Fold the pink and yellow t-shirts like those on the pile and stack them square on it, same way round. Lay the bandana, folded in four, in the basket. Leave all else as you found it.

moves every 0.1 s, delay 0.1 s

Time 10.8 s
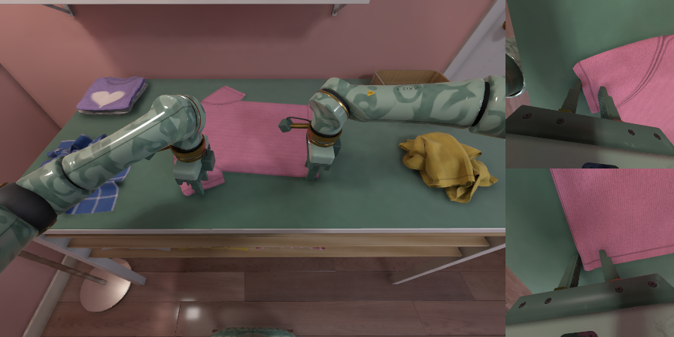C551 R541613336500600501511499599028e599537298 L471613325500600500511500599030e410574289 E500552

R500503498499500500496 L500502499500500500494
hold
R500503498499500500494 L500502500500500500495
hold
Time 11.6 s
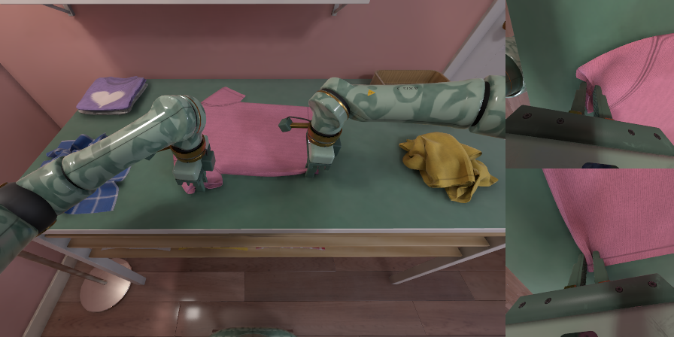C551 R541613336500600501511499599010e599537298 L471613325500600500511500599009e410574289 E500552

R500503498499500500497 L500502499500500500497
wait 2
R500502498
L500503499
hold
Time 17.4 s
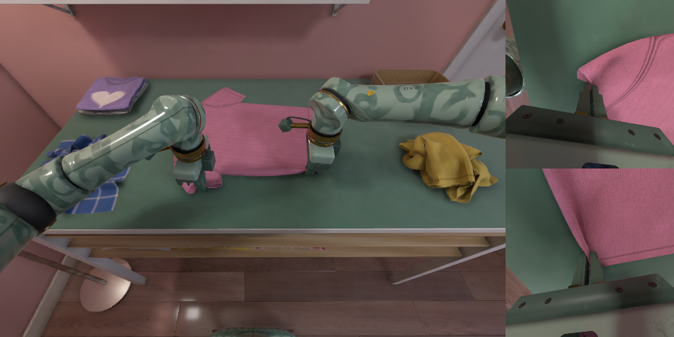C551 R541613336500600501511500599005e600537298 L471613325500600501511499599003e410574289 E500552

R500499497 L500499497
R500496495499499499500 L500496494499499500500
R501495491499498499500 L500495488499498499500
R501495487499497500495 L500495482499497499500
R501497484500497500500 L501497480499497500500
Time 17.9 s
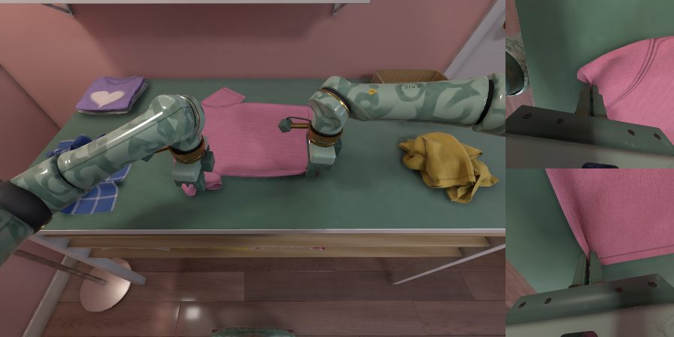C551 R541612333500600499509501600003e601535297 L471611321501600500509500600003e407572288 E500552

R501499484500497500500 L502499480500497500500
R501500485 L502500479500498500500
R501500485499498500500 L502500479499498500500
R501500485500498500500 L502499479499498500500
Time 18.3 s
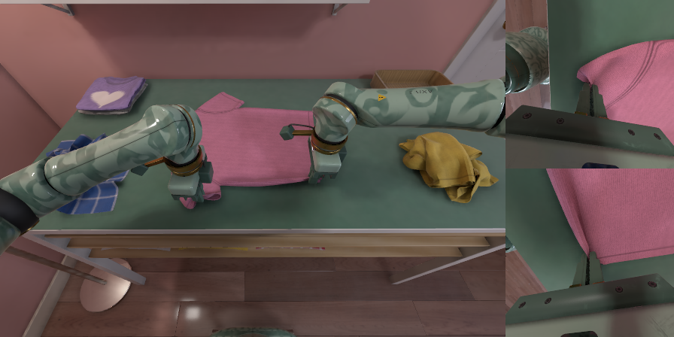C551 R542611327500600499505501600003e604535296 L471611313500600500505500600003e405571287 E500552

R501500485500498500500 L501499479500498500500e496501497
R501500484500498500500 L501500479500498500500e497502497
R500500484500498500500 L502500479e498501499
R500499485500498500500 L502499479499499500500e498499499
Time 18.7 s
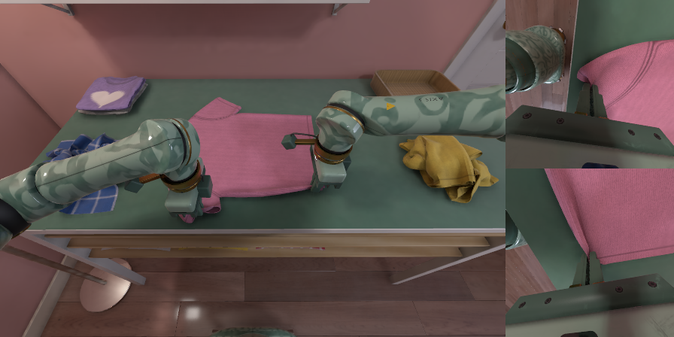C551 R542611320500600500502500600003e606534294 L472611304501600500502500600003e403572286 E500552

R501499486 L502500480499498500500
R501499488499499500500 L502500484
R501500491 L501500488
R500500495500499500500 L500499494
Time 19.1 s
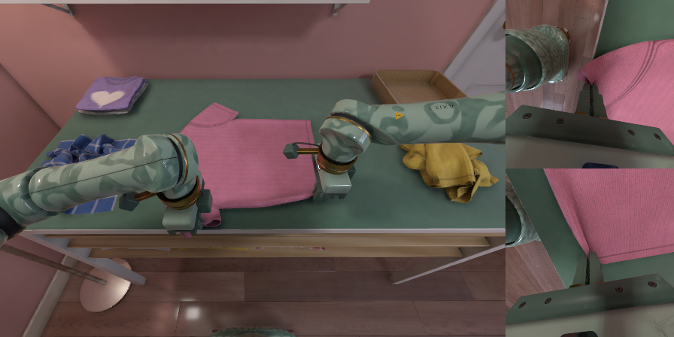C551 R542611315500600499500501600003e608534293 L473611297501600499500501600003e402571286 E500552

hold
L500500499
hold
R500500500
hold
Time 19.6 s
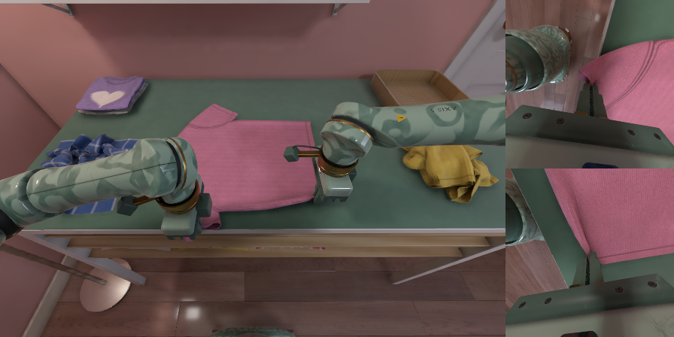C551 R542611314500600499499501600003e608534293 L473611296501600499500501600003e402571286 E500552

hold
R500500500
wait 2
R500500499
R500499499499500500500 L500498500
R500497500498500500500 L500493502
R500495502497500500500 L500487504499500500500
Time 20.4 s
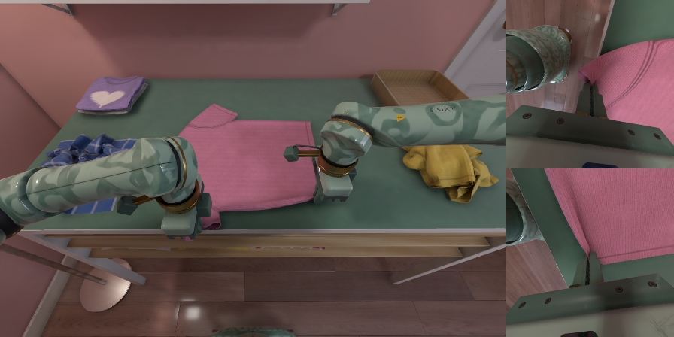C551 R542611314500600498500502600003e608534293 L473609296501600499500501600003e402570287 E500552

R500493503495500500500 L500482508497499501500
R500492504494500500500 L500480511497499501500
R500492504493500500500 L500480513497500500500
R500492504493500500500 L500480515497500500500
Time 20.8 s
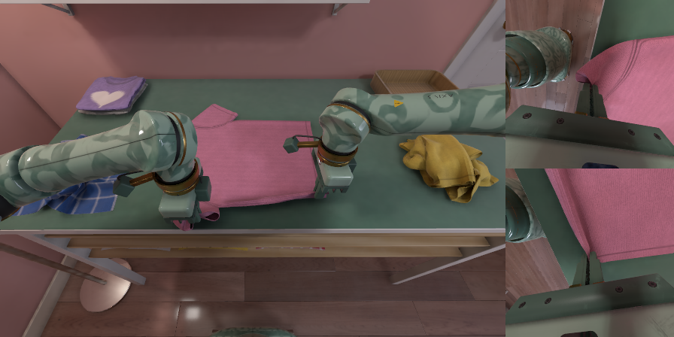C551 R542607316500599488500512599003e606533294 L473600301500600494499506600003e403562291 E500552

R500493505493500500500 L500481517497500500500e505487508
R500493506493500500500 L500483518497500500500
R500494506494500500500 L500486519497500500500
R500494507494500500500 L500488521497500500500
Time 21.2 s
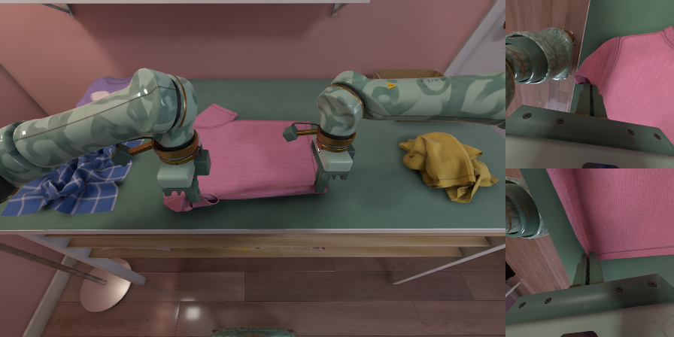C551 R542605319500598480500520598003e603532296 L473594308500600490499510600003e405556294 E500552

R500495507494500500500 L500490522497500500500
R500496507494500500500 L500491523497500500500
R500497507494500500500 L500493523497500500500
R500498507493500500500 L500495523497500500500
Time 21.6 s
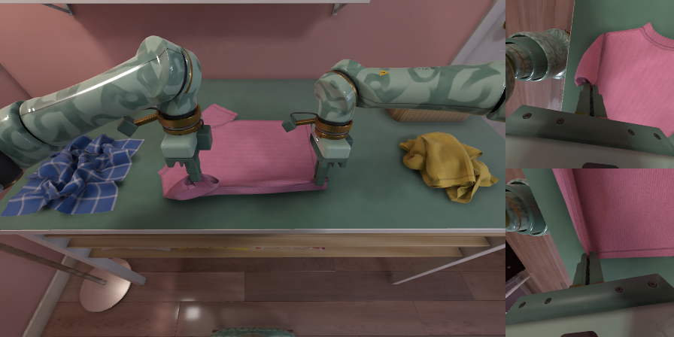C551 R542603322500596471500529596003e600531298 L473591318500599485499515599003e409552297 E500552

R500499507493500500500 L500497524498500500500
R500499508494500500500 L499499524498500500500
R500499508494500500500 L500501524498500500500
R500501507494500500500 L500503523498499500500
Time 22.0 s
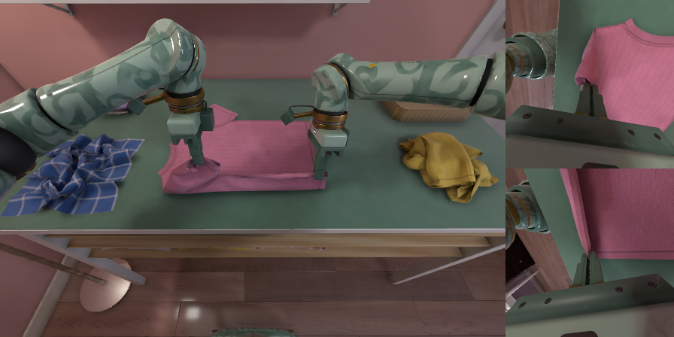C551 R542603326500592460500540592003e594532301 L473590330500598480499520598003e414551300 E500552

R500502507494500499500 L500505523498499500500
R500502507494500499500 L500506523497500500500
R499502507494500500500 L500508523497500500500
R500504506493500500500 L500511522498500500500
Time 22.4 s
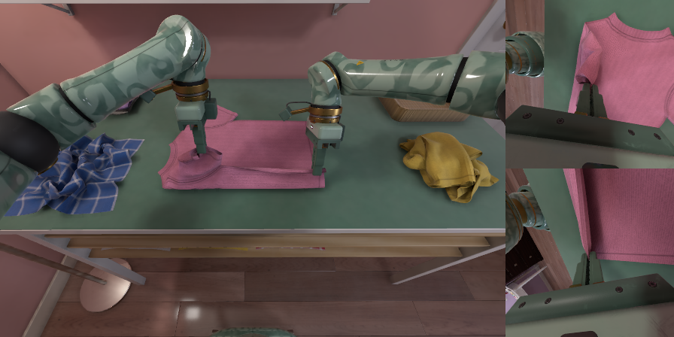C551 R542604329500588453500547588003e588533303 L473593339500597475499525597003e422551302 E500552

R500505506493500500500 L500514520498500500500
R500505506494500500500 L499515518498500500500
R500505505494500500500 L499517517498500500500
R500506504493500500500 L500518516497500500500
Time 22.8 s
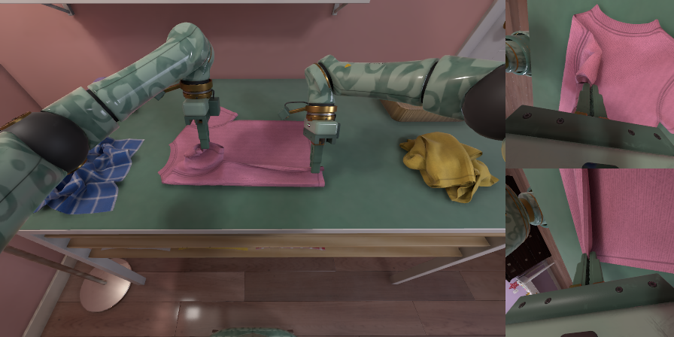C551 R542606332500583444500556583003e580536305 L473599348500596471499529596003e432553304 E500552

R500507504493500500500 L500520514497500500500
R500506503493500500500 L500519511498500500500
R499505502495500500500 L500516507499500501500
R499503501497500500500 L500511504499500501500
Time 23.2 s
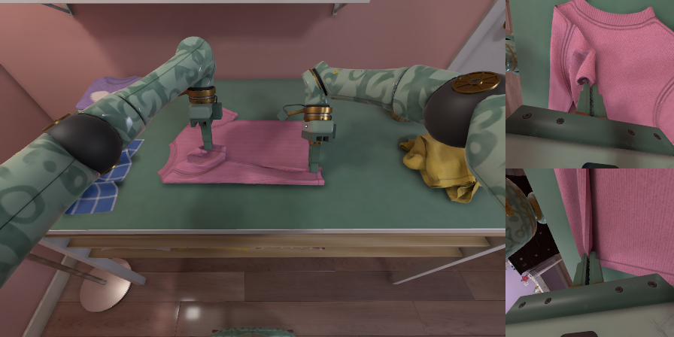C551 R542609334500577436500564577003e571541306 L473608353500594466499534594003e443554305 E500552

L500505502
R500500499
hold
L500500499501500500500
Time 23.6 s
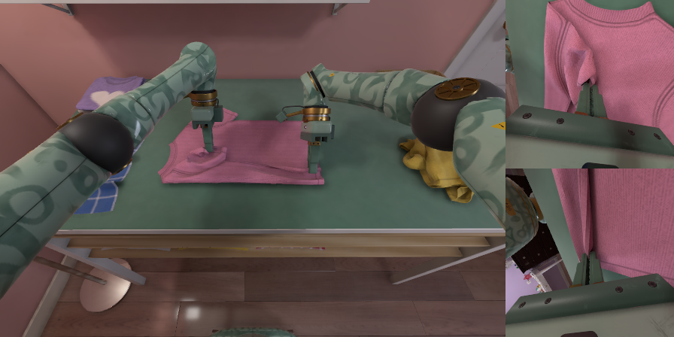C551 R542610334500577436500564577003e569542307 L473609353500594466499534594003e446554305 E500552

hold
hold
L500499500
hold
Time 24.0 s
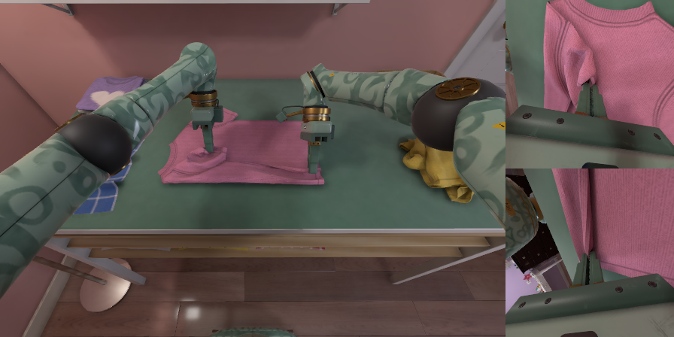C551 R542610334500577436500564577003e569542307 L473609353500594466499534594003e445554305 E500552

R500499499
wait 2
R500498501 L500499501501500500500
R500498502501499500500 L500500502503500500500
R500498503502499500500 L500500502503500500500
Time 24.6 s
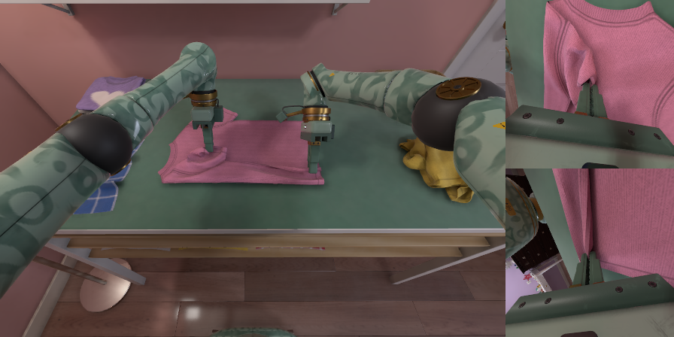C551 R542609334500577436500564577003e569542307 L473609354500594467499533594003e444555304 E500552

R500498502503500500523 L499500502503500500523
R500498501502500500500
R500499500
hold
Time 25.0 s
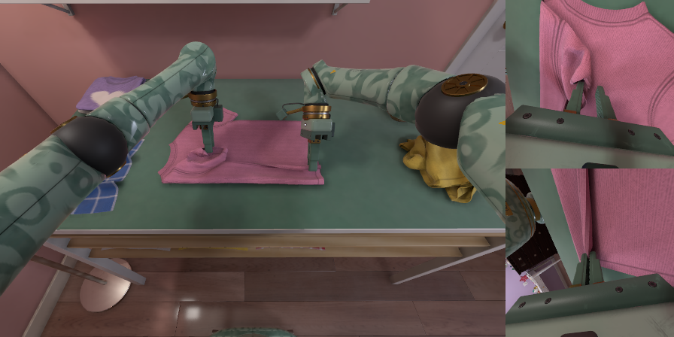C551 R542609335500579438499562579003e570541307 L473609354500596471499529596026e443555304 E500552

hold
hold
hold
hold
R500500502503500500500 L500499503502500500500
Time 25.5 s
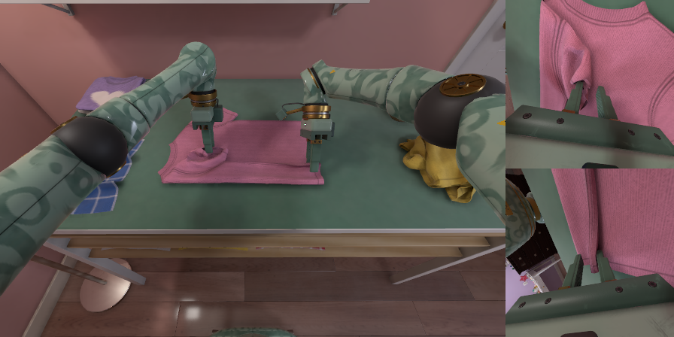C551 R542609335500579438499562579026e570541307 L473609354500596470499530596026e443555304 E500552

R500499505507500500503 L501499508505500500503
R501498509511500500500 L501499512508501500500
R501498513514500500500 L500499515510501500500
R500498515515500500500 L499499517511500500500
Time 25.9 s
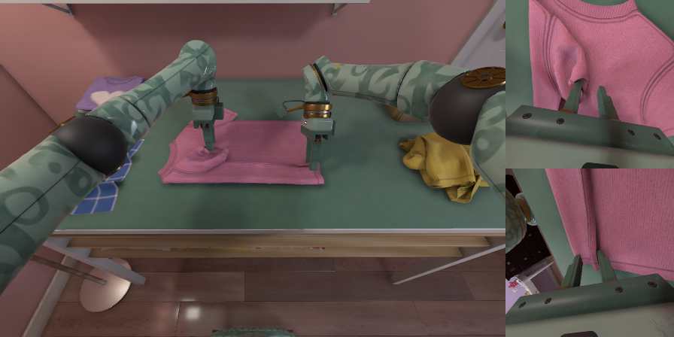C551 R542609340501588453499547588029e575538306 L473609360500598482500518598029e442555304 E500552

R500499515516500500500 L500498519510500500500
R500499515516500500500 L500497520509500500500
R500498516516500500503 L500496519509500500503
R500497517516500500500 L500495516508500500500
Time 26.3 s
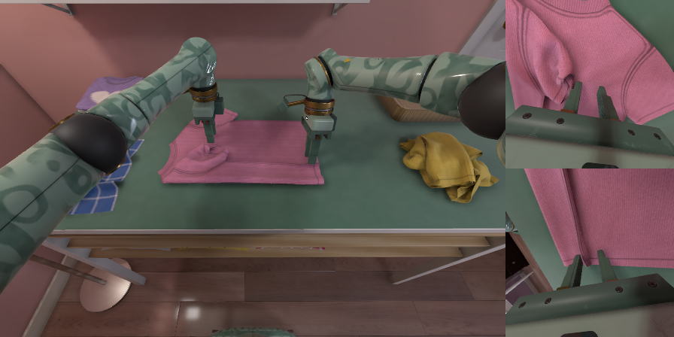C551 R542608346501596472499528596032e582535305 L473608368500600494500506600032e443554305 E500552

R500494518515500501500 L500492513507500500500
R501486518513500501500 L501486508
R501479517511501500503 L500480504502500500503
R501476515509500500500 L500476501
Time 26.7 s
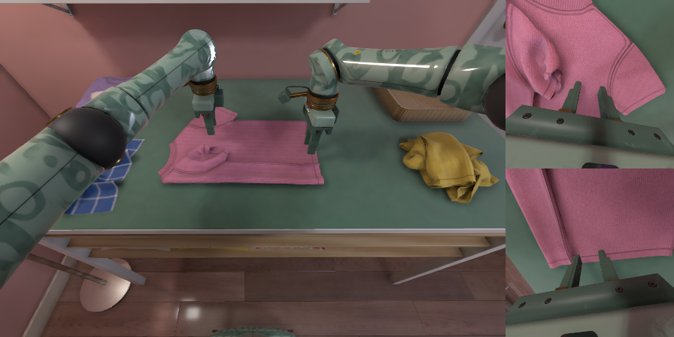C551 R542603354500600491500509600035e586531303 L473603372500600500500500600035e443551305 E500552

R501476513507500500500 L500475501
R501480510505500500500 L500480500
R501485507504500500500 L500485499
R500492503 L500492499
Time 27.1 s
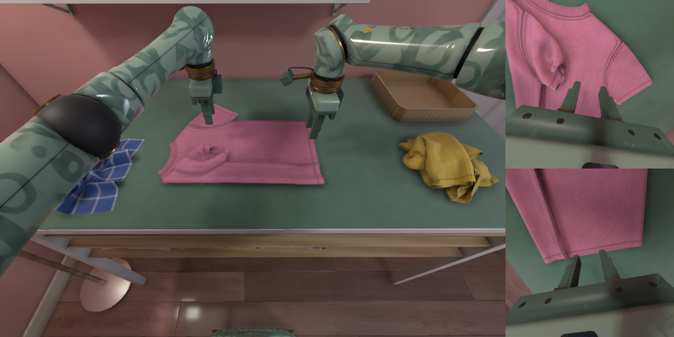C551 R543595358500600499499501600035e587526303 L473594372500600501500499600035e443547306 E500552

hold
hold
hold
R501500499 L500500495500504500500
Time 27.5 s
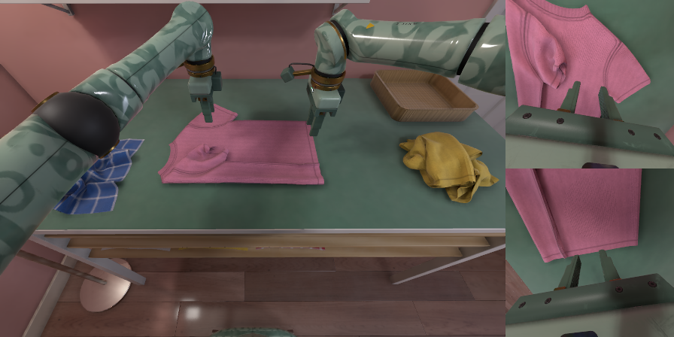C551 R543594359500600500499500600035e587526303 L473594372500600500500500600035e443547306 E500552

R501502499 L500501490500508500496
R501504499 L500502484500512500500
R502505499 L501502480499515500497
R502504499 L500503478499517500500
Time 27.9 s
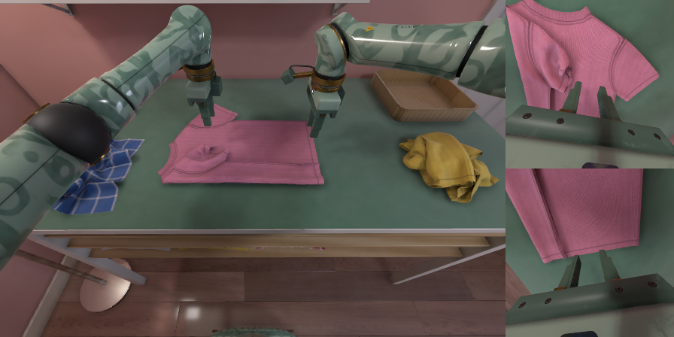C551 R544596358500600500499500600035e588527303 L473595365500600500520500598028e436552305 E500552

R502504499 L501503478499518500497
R502504499 L501503479499517500500
R502505499 L501503480499517500496
R502505499 L500503482500518500500
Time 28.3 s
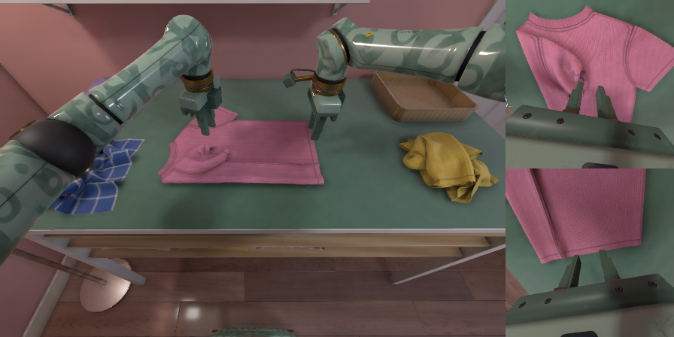C551 R544598358500600500499500600035e588528303 L473596357500600500541500591021e428557303 E500552

R501504499 L500503483499518500497
R501503499 L500504484499517500500
R502503499 L501504485499517500497
R502503499 L501504486500517500500
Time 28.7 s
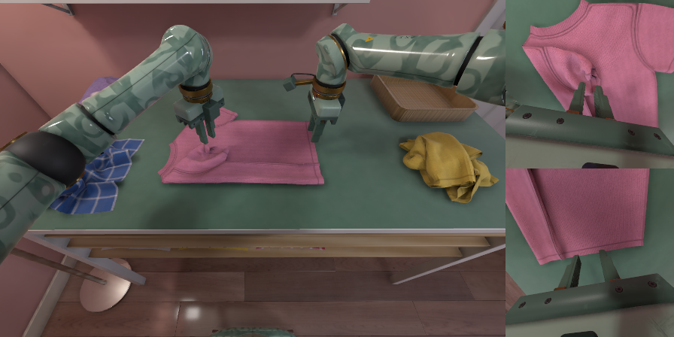C551 R545600358500600500499500600035e589529303 L474598351500600500564500577015e424560301 E500552

R501503499 L501503488500517500497
R501503500 L500504490499517500500
R501503500 L500504492499517500500
R501503499 L500507492500518500500
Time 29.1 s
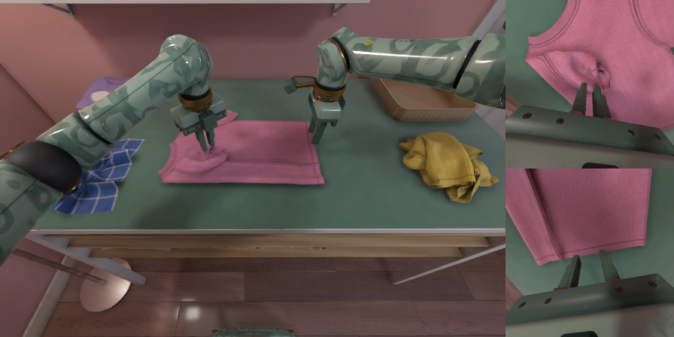C551 R545602358500600500499500600035e589530303 L474599346500600500581500558012e422563299 E500552

R501504499 L500511492500517501500
R501505499 L500516492500517500500
R501505500 L501520492500517500503
R501503500 L500518495500513500500
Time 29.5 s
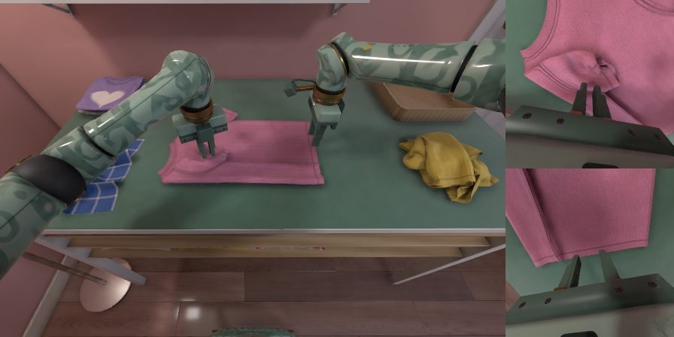C551 R546604358500600500499500600035e589531303 L474607343500600500595500533015e422570296 E500552

L500513498500510500496
R501500499 L498507503501506500500e505510496
L497503507501503500500
L496500513502502500500
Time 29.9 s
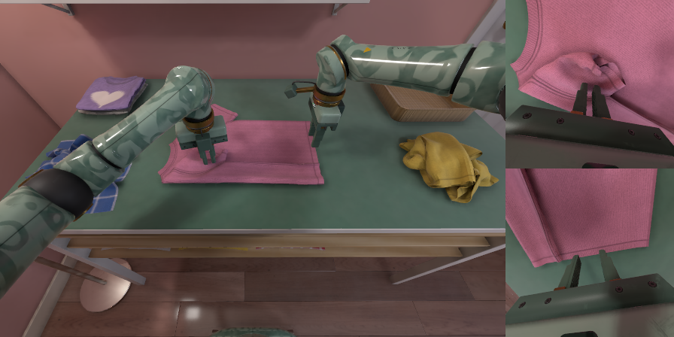C551 R546604358500600500499500600035e589532303 L473610344500600500597500525011e424574294 E500552

L495500517503502501500
L495500518503502501500
L494499519503503500500
L494499519504503500500
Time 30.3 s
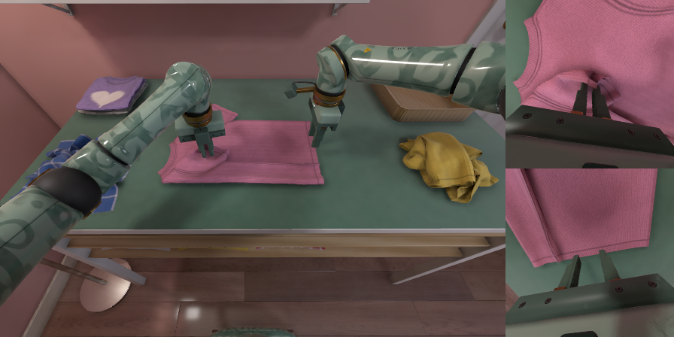C551 R546604358500600500499500600035e589532303 L471610352500600504598499521011e427573296 E500552

L494499519504503500500
L495499519504504500500
L495499519504504500500
L494499519504504501500
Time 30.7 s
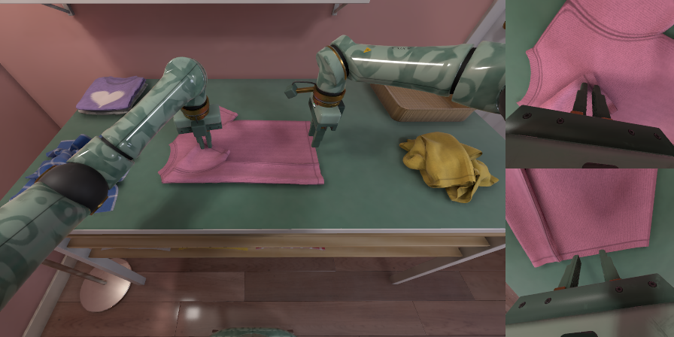C551 R546604358500600500499500600035e589532303 L469610361500600508599498516011e430572297 E500552

L495498519505504501514
L498495519507506501500
L500491518508507501522
L502486514508506501500
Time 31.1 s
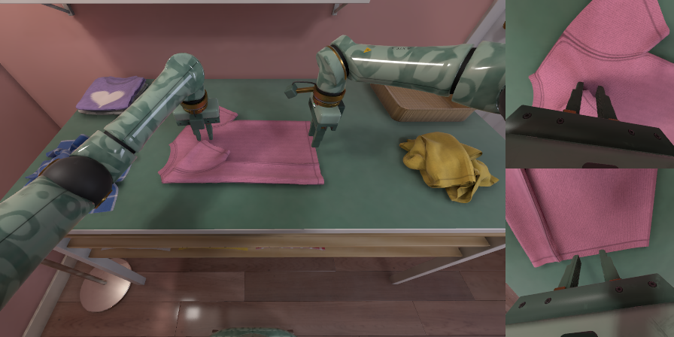C551 R546604358500600500499500600035e589532302 L467609369500599517600499507038e432569298 E500552

L503483509508505501506
L503485505506504501500
L503489502504503501500
L502493501
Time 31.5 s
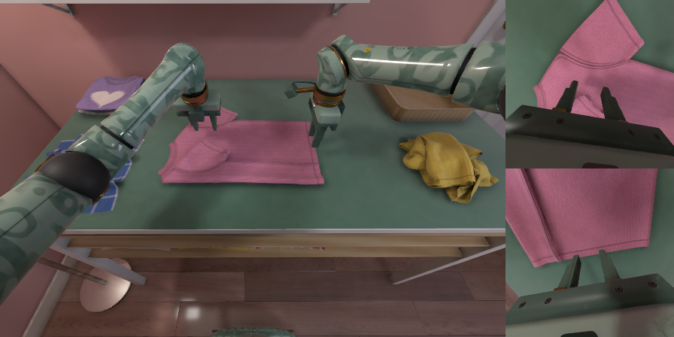C551 R546604358500600500499500600035e589532303 L469603372500597525600500501044e431568299 E500552

hold
hold
hold
B501500500
B503500500
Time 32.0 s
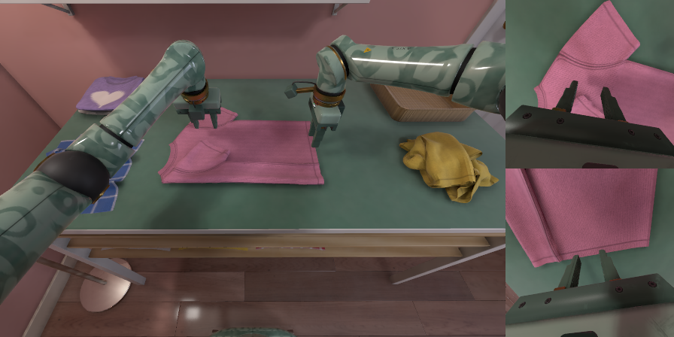C551 R546604358500600500499500600035e589532303 L469602372500597526600500501044e431568299 E500552

B505500500
B508500500
B511500500
B514500500
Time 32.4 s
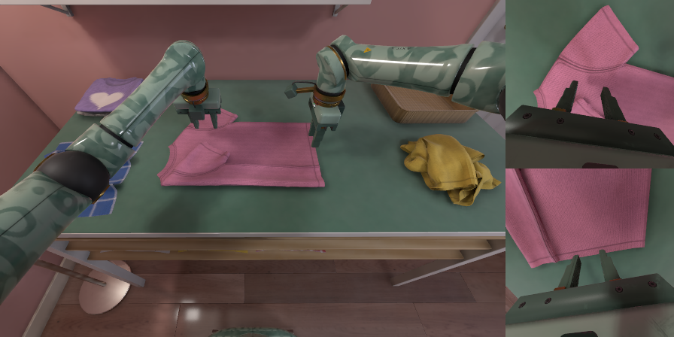C551 R546604358500600500499500600035e589532303 L469602372500597526600500501044e431568299 E500552

B516500500
B517500500
B518500500
B519500500
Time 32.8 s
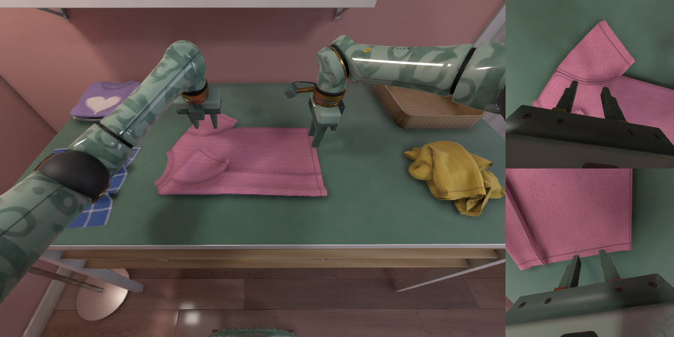C551 R546604358500600500499500600035e589532303 L469603372500597526600500501044e431568299 E500552

B520500500
B519500500
B518500500
B517500500
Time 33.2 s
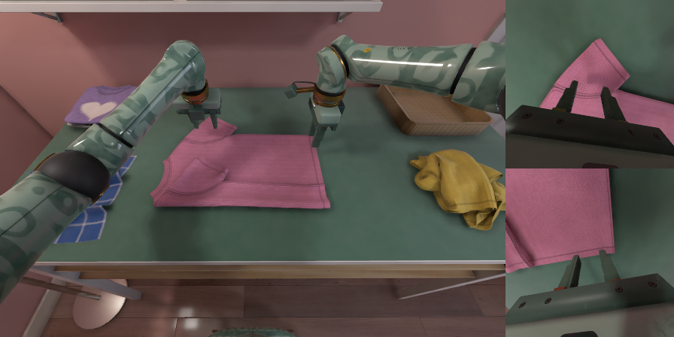C552 R546604358500600500499500600035e589532302 L469603372500597525600500501044e431568299 E500552

B516500500
B514500500
B511500500
B508500500
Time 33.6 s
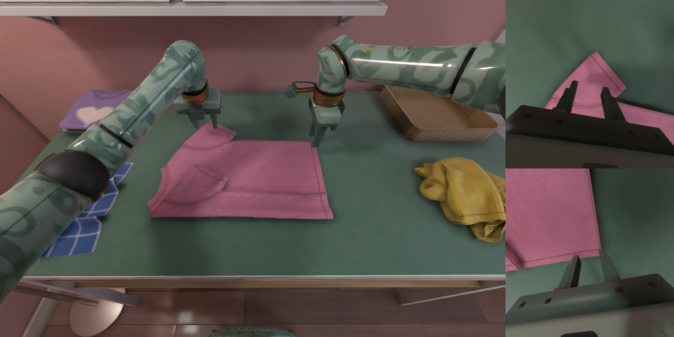C552 R546604358500600500499500600035e589532302 L469603372500597525600500501044e431568298 E500552

B506500500
hold
hold
hold
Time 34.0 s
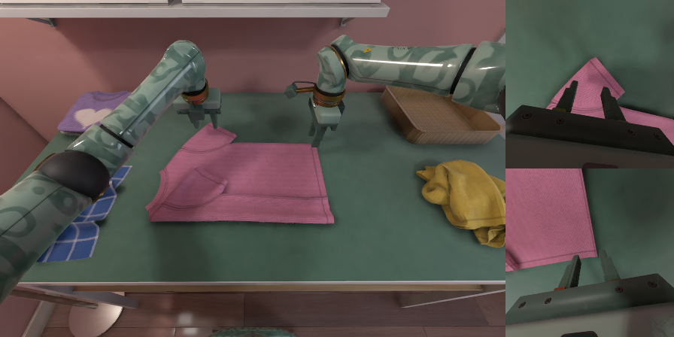C552 R546604358500600500499500600035e589532302 L469603372500597525600500501044e431568299 E500552

hold
hold
R500502499 L501501506
R500504499 L502503513
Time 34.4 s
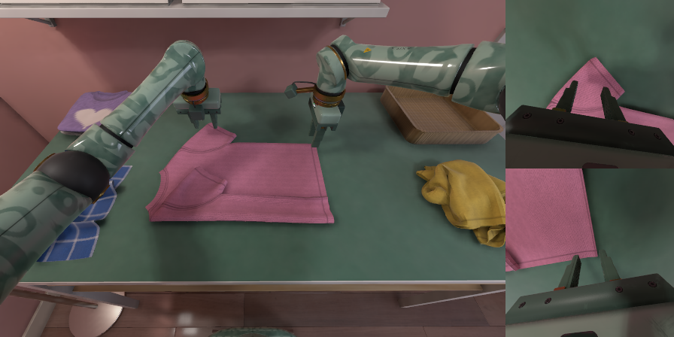C551 R546605358500600500499500600035e589532303 L469603373499597525600500501044e432567299 E500552

R500509499 L503507520
R500513499 L504511523
R500512500 L503513517
R500509500 L502512509
